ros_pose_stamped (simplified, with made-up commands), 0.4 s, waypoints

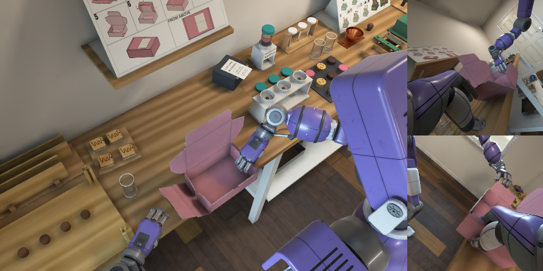R 437 -91 24, 1 4 -100, -14 99 4, 4, tips 15 49 122, 21 69 124, 3 67 124, -12 65 121. L 420 296 68, 33 -56 -76, -38 66 -65, 44, tips 15 -17 124, 21 -76 125, 4 -76 125, -13 -77 122. Base. Camera 25 455 1121, 46 -36 -81, -60 -80 2
right_pose: {position: {x: 0.4368, y: -0.0914, z: 0.0238}, orientation: {x: -0.068, y: 0.997, z: 0.019, w: 0.008}}
right_gripper: {position: 0.0037}
right_thumb: {thumb_x: 0.0150, thumb_y: 0.0492, thumb_z: 0.1225}
right_index: {index_x: 0.0207, index_y: 0.0685, index_z: 0.1242}
right_middle: {middle_x: 0.0035, middle_y: 0.0674, middle_z: 0.1240}
right_ring: {ring_x: -0.0125, ring_y: 0.0653, ring_z: 0.1209}
left_pose: {position: {x: 0.4203, y: 0.2964, z: 0.0681}, orientation: {x: -0.244, y: 0.905, z: -0.336, w: 0.094}}
left_gripper: {position: 0.0439}
left_thumb: {thumb_x: 0.0151, thumb_y: -0.0174, thumb_z: 0.1240}
left_index: {index_x: 0.0208, index_y: -0.0762, index_z: 0.1251}
left_middle: {middle_x: 0.0036, middle_y: -0.0762, middle_z: 0.1250}
left_ring: {ring_x: -0.0125, ring_y: -0.0769, ring_z: 0.1216}
base: {forward: 0.0000, left: 0.0000, turn_left: 0.000}

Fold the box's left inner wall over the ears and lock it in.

right_pose: {position: {x: 0.4360, y: -0.0930, z: 0.0178}, orientation: {x: -0.068, y: 0.998, z: 0.015, w: 0.006}}
right_gripper: {position: 0.0000}
right_thumb: {thumb_x: 0.0150, thumb_y: 0.0662, thumb_z: 0.1145}
right_index: {index_x: 0.0205, index_y: 0.0549, index_z: 0.1205}
right_middle: {middle_x: 0.0040, middle_y: 0.0619, middle_z: 0.1225}
right_ring: {ring_x: -0.0115, ring_y: 0.0593, ring_z: 0.1189}
left_pose: {position: {x: 0.4212, y: 0.2707, z: 0.0571}, orientation: {x: -0.240, y: 0.901, z: -0.348, w: 0.093}}
left_gripper: {position: 0.0442}
left_thumb: {thumb_x: 0.0152, thumb_y: -0.0171, thumb_z: 0.1241}
left_index: {index_x: 0.0207, index_y: -0.0769, index_z: 0.1253}
left_middle: {middle_x: 0.0034, middle_y: -0.0760, middle_z: 0.1251}
left_ring: {ring_x: -0.0125, ring_y: -0.0763, ring_z: 0.1216}
base: {forward: 0.0001, left: -0.0001, turn_left: 0.000}
